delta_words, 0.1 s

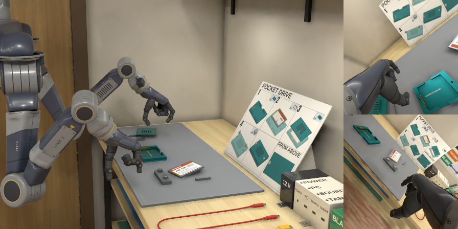R -129 480 1240, 1 100 1, 84 -2 55, 53, tips 15 0 125, 15 93 126, 6 43 74, -10 40 66, -21 40 59. L -47 461 1701, 0 100 0, -96 0 -29, 40, tips 16 -8 120, 15 -82 116, 6 -44 75, -10 -41 66, -22 -39 60. Base. Camera 575, 0 25 97, 100 0 0

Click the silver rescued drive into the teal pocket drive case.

R right 16 down 1 away 21 tipaway 1 ccw 8 tipright 1 close 6t500502500i500497500m500500500r500500500l500500500 L left 37 up 1 away 34 tipaway 0 close 13t500492494i500503500m500500499r500500500l500500500 B500500500
